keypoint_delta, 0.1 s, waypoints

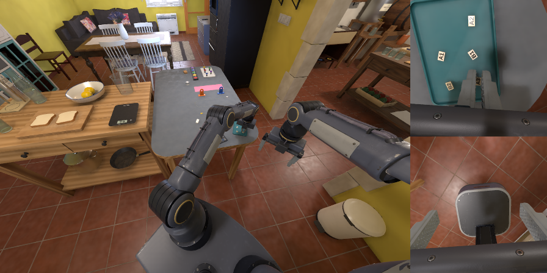R 284 480 299, 0 100 0, 79 0 -62, 110. L 267 705 641, 6 99 14, 91 0 -42, 7. Camera 724, 0 77 64, 100 0 0

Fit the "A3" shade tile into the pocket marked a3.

R499500500501500500501500500 L498492500495500502504500498
